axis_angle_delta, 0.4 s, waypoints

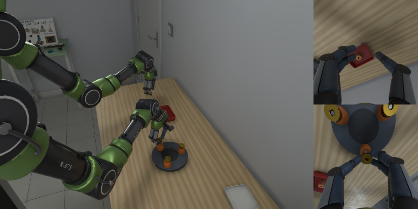R 549 124 86, 0 0 -100, -93 -36 0, 17, tips 0 -17 145, 12 17 147, -12 18 146. L 665 448 149, 0 0 -100, 73 68 0, 45, tips 0 32 145, 12 -31 146, -12 -31 147. Base. Camera 204 -535 817, 37 73 -58, 89 -46 -2

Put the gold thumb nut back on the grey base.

right position: 0.3 0.0 -0.1; rotation: 0.12 -0.44 0.89 0.8; gripper: 0.3; thumb: 0.0 0.9 -0.3; index: 0.0 -0.8 -0.3; middle: 0.0 -0.7 -0.2
left position: -0.1 0.0 0.0; gripper: 4.6; thumb: 0.0 -0.1 0.0; index: 0.0 0.0 0.0; middle: 0.0 0.0 0.0
base: 0.0 0.0 0.0
